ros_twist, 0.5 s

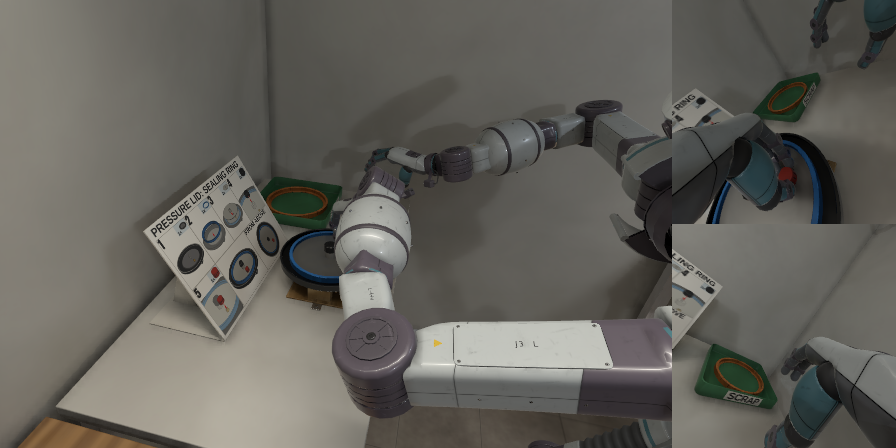R 688 -523 168, 51 -25 -83, 77 -30 56, 90, tips 21 3 153, 34 113 154, 9 113 154. L 717 -259 95, 3 -3 -100, -81 58 -4, 17, tips 20 -36 153, 35 -74 155, 8 -73 154. Camera 485 671 730, 24 -82 -52, -95 -30 5

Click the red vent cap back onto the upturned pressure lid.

right_twist: {linear: {x: 0.000, y: 0.000, z: 0.000}, angular: {x: 0.00, y: 0.00, z: 0.00}}
right_gripper: {position: 0.090}
right_thumb: {thumb_x: 0.000, thumb_y: 0.000, thumb_z: 0.000}
right_index: {index_x: 0.000, index_y: 0.000, index_z: 0.000}
right_middle: {middle_x: 0.000, middle_y: 0.000, middle_z: 0.000}
left_twist: {linear: {x: 0.001, y: 0.000, z: 0.012}, angular: {x: 0.00, y: 0.00, z: 0.01}}
left_gripper: {position: 0.022}
left_thumb: {thumb_x: -0.002, thumb_y: 0.025, thumb_z: 0.004}
left_index: {index_x: 0.003, index_y: -0.020, index_z: 0.003}
left_middle: {middle_x: 0.000, middle_y: -0.016, middle_z: 0.002}
